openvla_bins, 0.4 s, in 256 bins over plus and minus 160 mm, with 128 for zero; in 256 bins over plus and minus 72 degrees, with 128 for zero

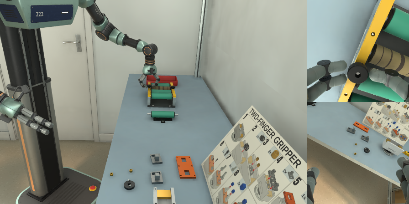R -347 79 787, 81 51 30, 36 -2 -93, 126, tips 0 -75 146, 12 74 147, -12 74 147. L -26 -94 1514, -3 91 41, 94 -11 32, 32, tips 0 25 129, 12 -24 131, -12 -24 131. Base. Camera 1406, 3 -91 -41

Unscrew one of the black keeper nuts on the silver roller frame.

128 128 128 128 128 128 255 128 128 128 128 128 128 128 128 128 128 128 128 126 177 150 66 128 128 128 128 128 128 128 128 128 128 128 128
